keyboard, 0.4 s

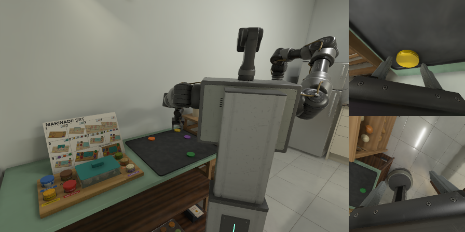R 684 223 1176, 0 100 0, 98 0 -22, 110. L 43 592 1505, -2 90 43, -100 0 -6, 71. Base. Camera 1402, 1 30 95, 100 -3 0

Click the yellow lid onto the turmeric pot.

L> f7
